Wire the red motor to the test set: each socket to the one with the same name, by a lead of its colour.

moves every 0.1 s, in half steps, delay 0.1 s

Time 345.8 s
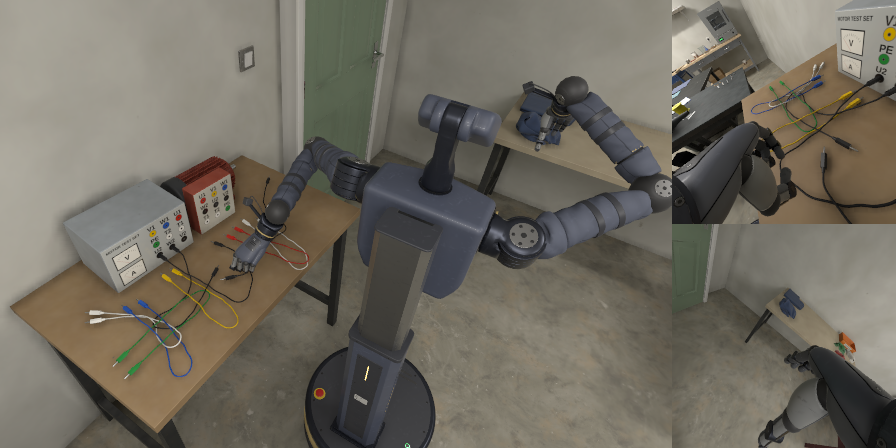C543 R666657521500600500549500587096t515488623i521606624m504606625r487607622l472604602e696642439 L444753466483598513559500581006t518468606i518438607m506456574r490460566l478461560e497698551

R500490500e500490500
R500490500e500490500 Le501494498
R500488500e500488500 Le501494498
R500488500e500488500 L500500500e501492498
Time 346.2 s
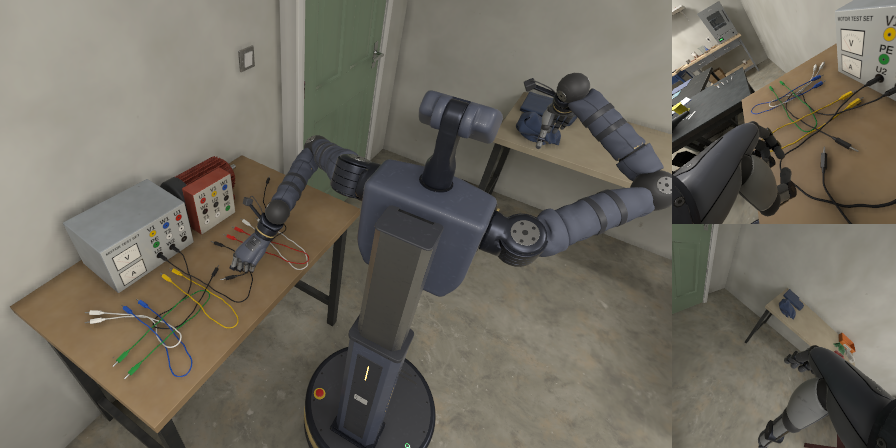C543 R666655521500600500549500587096t515488623i521606624m504606625r487607622l472604602e696639439 L444753466483598513559500581006t518468606i518438607m506456574r490460566l478461560e497697551

R500486500e500488500 Le501492498
R500486500e500486500 Le503492497
R500486500e500486500
R500486500e500486500 Le503492497
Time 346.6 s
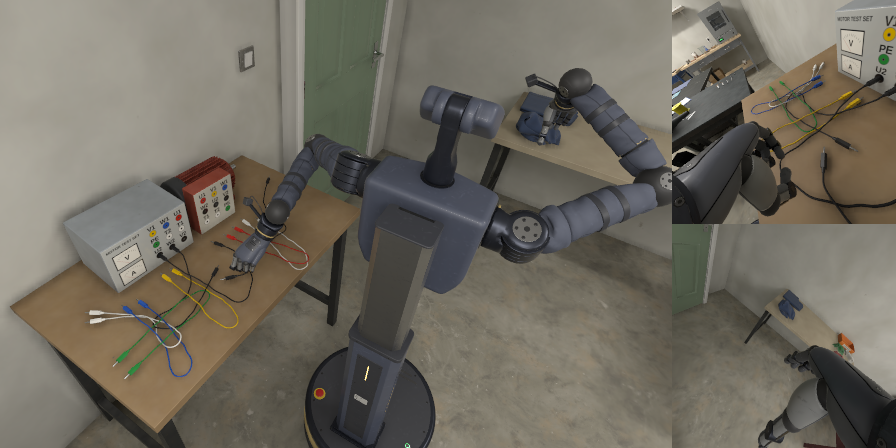C543 R666652522500600500549500587096t515488623i521606624m504606625r487607622l472604602e696636439 L444753466483598513559500581006t518468606i518438607m506456574r490460566l478461560e498695551

R501486498e500486500 Le501492498
R500486500e500486500 Le501492498
R500486500e500486500 Le503492497
R500484500e500484500 Le503492497
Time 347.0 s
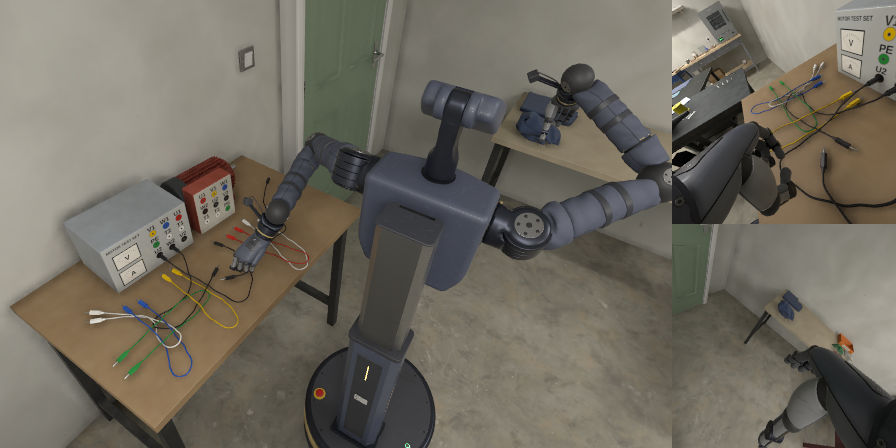C543 R666649522500600500549500587096t515488623i521606624m504606625r487607622l472604602e696634439 L444753466483598513559500581006t518468606i518438607m506456574r490460566l478461560e498694550

R498484499e500484500 L500500500e487474500
R498486499e500486500 L499500502e453436501
R500486500e500486500 Le420400495
R500486500e500486500 Le423408487
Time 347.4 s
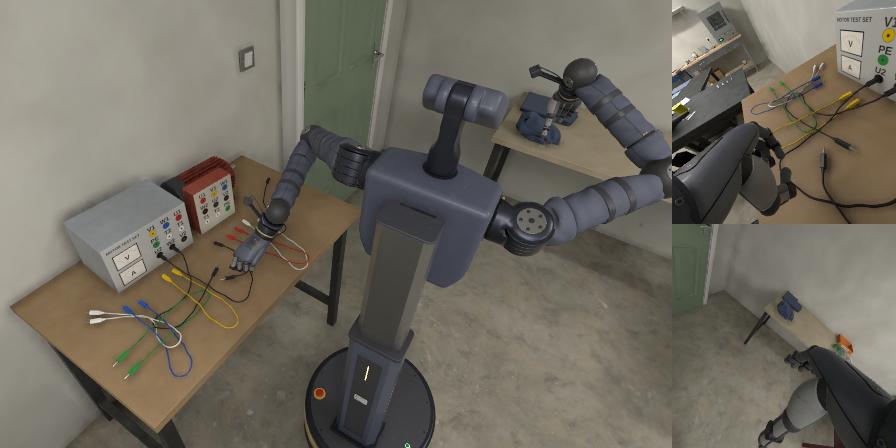C543 R666646522500600500549500587096t515488623i521606624m504606625r487607622l472604602e696631439 L443753466482598513559500581006t518468606i518438607m506456574r490460566l478461560e494687550

R498486499e500486500 Le444434483
R501486498e500488500 L501500498e457450483
R503488500e500488500 Le461458482
R502490501e500490500 Le467464484
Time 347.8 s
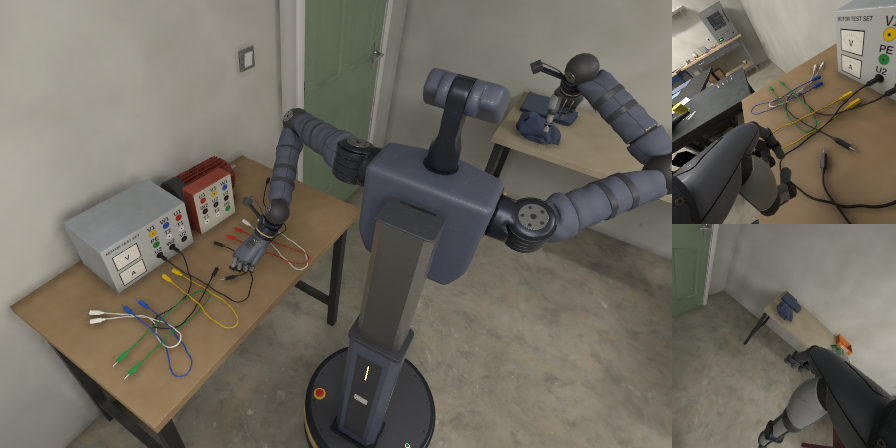C543 R666643521500600500549500587096t515488623i521606624m504606625r487607622l472604602e696628439 L443753466483598513559500581006t518468606i518438607m506456574r490460566l478461560e481671547

R500490500e500490500 Le471468485
R498490499e500490500 L500500500e476472486
R498490499e500490500 Le480476487
R500492500e500492500 Le482482488
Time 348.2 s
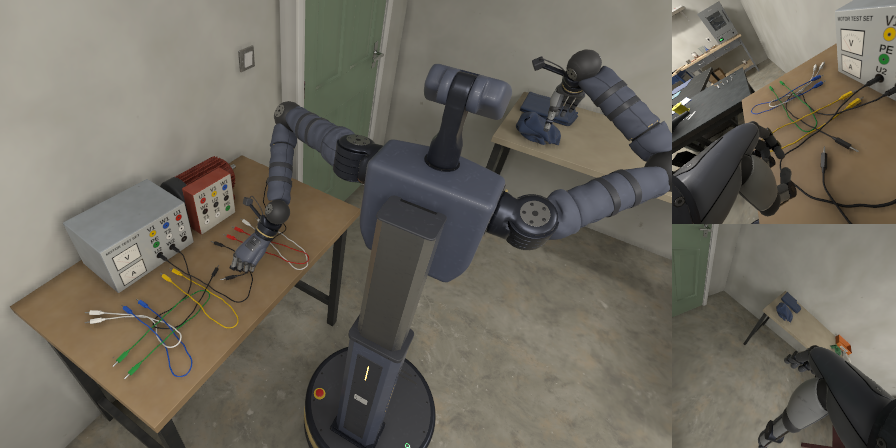C543 R666641521500600500549500587096t515488623i521606624m504606625r487607622l472604602e696625439 L444753466483598513559500581006t518468606i518438607m506456574r490460566l478461560e473663543

R502492501e500494500 Le485484490
R500494500e500494500
R500494500 Le492492494
hold
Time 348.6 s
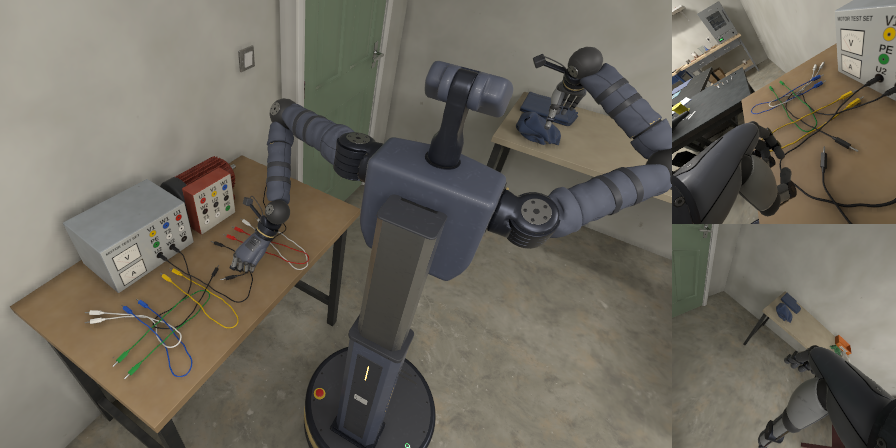C543 R666639521500600500549500587096t515488623i521606624m504606625r487607622l472604602e696624439 L444753466483598513559500581006t518468606i518438607m506456574r490460566l478461560e471660541

R500498500 Le494494495
hold
hold
L503496497
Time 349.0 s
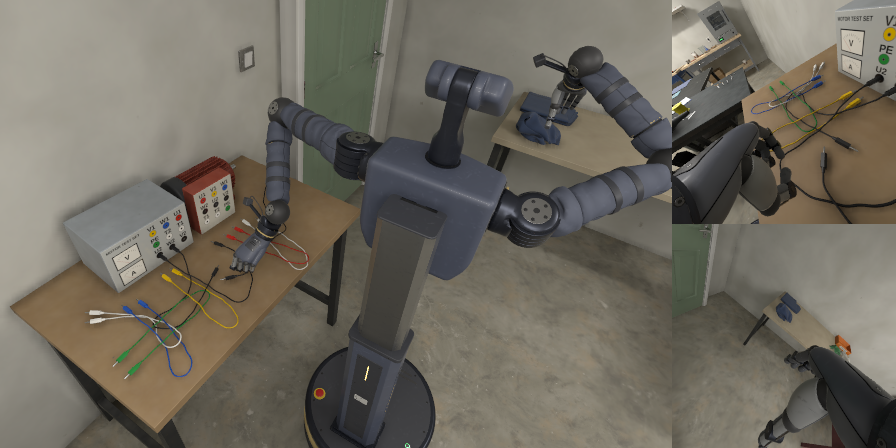C543 R666639522500600500549500587096t515488623i521606624m504606625r487607622l472604602e696624439 L444753466483598513559500581006t518468606i518438607m506456574r490460566l478461560e470659541

L520478485e486486489
L538462472e473478479
L541462471e472480475
L532472477e473484476
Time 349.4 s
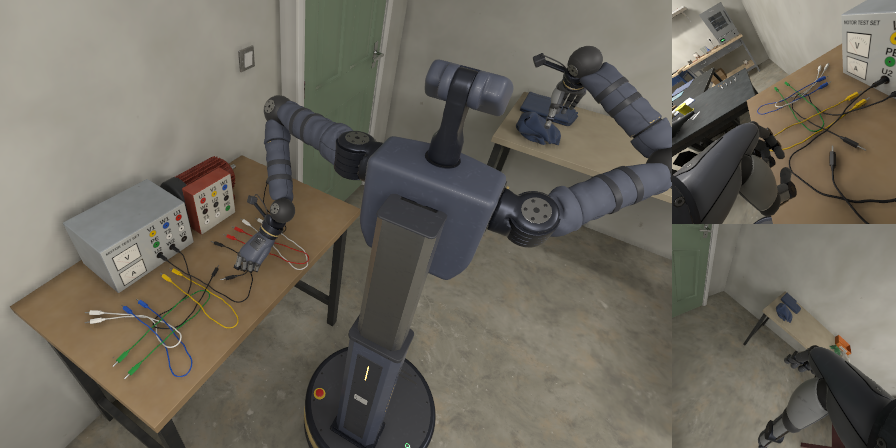C543 R666639522500600500549500587096t515488623i521606624m504606625r487607622l472604602e696624439 L449748462483598512559500581006t518468606i518438607m506456574r490460566l478461560e467657539

L516484487e484490487
Le494496495
hold
hold
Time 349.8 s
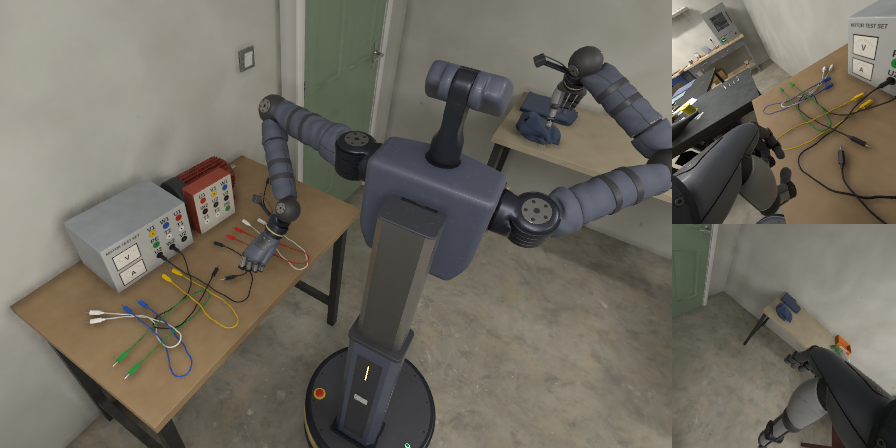C543 R666639521500600500549500587096t515488623i521606624m504606625r487607622l472604602e696624439 L452745460483598513559500581006t518468606i518438607m506456574r490460566l478461560e464655535

L500500500
Le492492494
Le483484483
Re498498499 Le481480479
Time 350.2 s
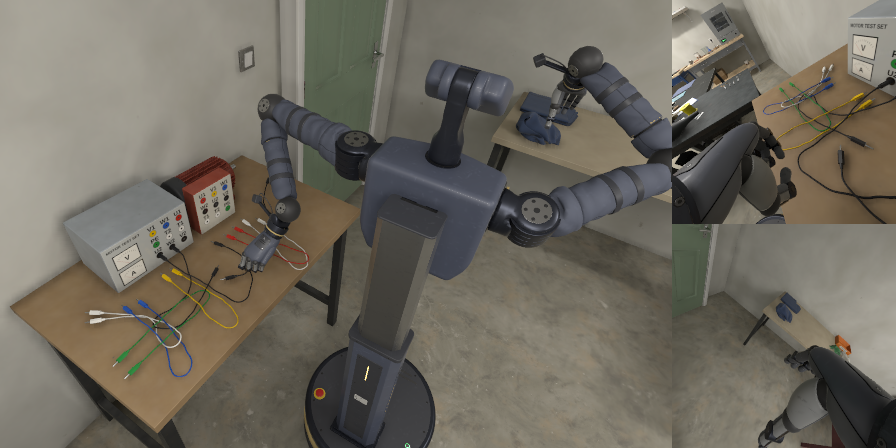C543 R666639522500600500549500587096t515488623i521606624m504606625r487607622l472604602e696624439 L452745460483598513559500581006t518468606i518438607m506456574r490460566l478461560e463654535

Le485482483
Le487484482
R500498500 Le487484484
Le488488483
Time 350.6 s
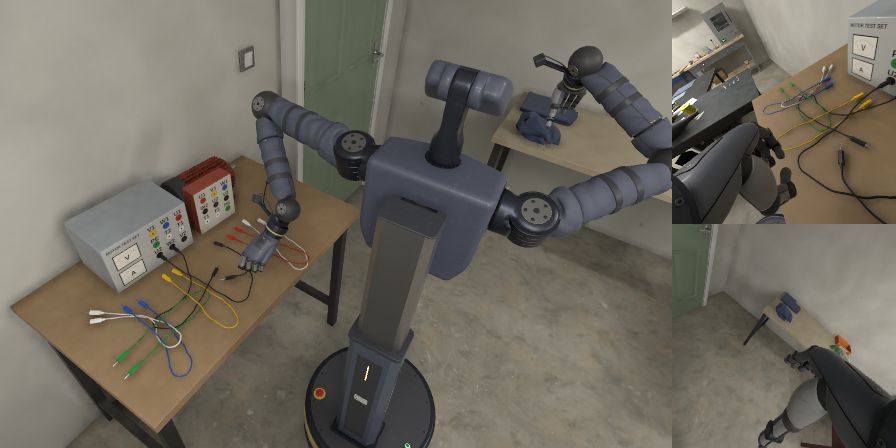C543 R666639522500600500549500587096t515488623i521606624m504606625r487607622l472604602e696623439 L452745460483598513559500581006t518468606i518438607m506456574r490460566l478461560e459649530

Le488486486
hold
hold
hold
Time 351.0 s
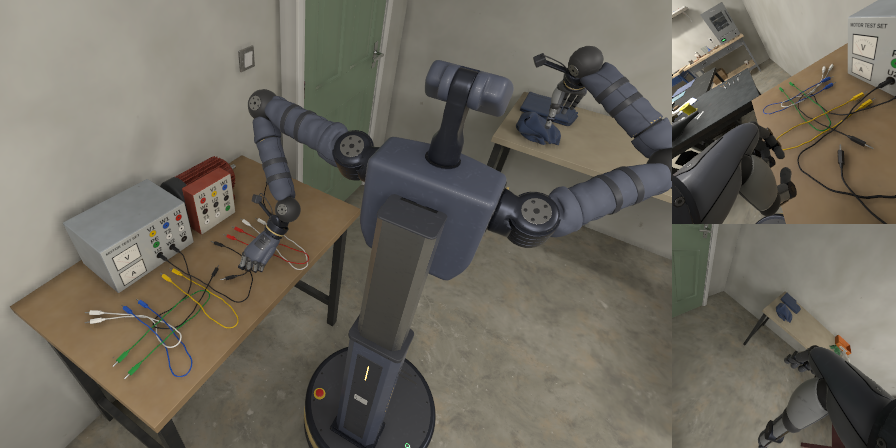C543 R666639521500600500549500587096t515488623i521606624m504606625r487607622l472604602e696623439 L452745460483598513559500581006t518468606i518438607m506456574r490460566l478461560e458648528

hold
L497504503500496500500
L495508506500490500500
L493510512500484500500
L489512514500480503500
